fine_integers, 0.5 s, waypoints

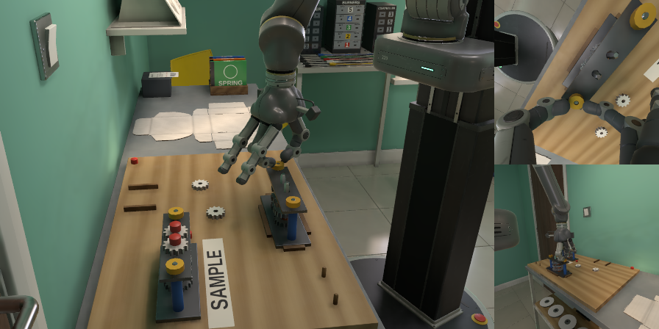R 485 -4 119, 0 0 -100, 99 15 0, 20, tips 0 -23 158, 30 124 157, 0 20 161, -30 124 157. Base. Camera 1016 761 555, -46 -78 -43, -86 51 0
48526,-427,11887,-20463,-23830,26,1967,0,-2289,15803,3034,12410,15718,0,2009,16051,-3034,12402,15731,0,0,0

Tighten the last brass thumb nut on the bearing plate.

48493,-434,11820,-29707,-10083,7,429,0,-1174,15195,3034,10960,16865,0,202,15041,-3034,10949,16880,33,0,-10
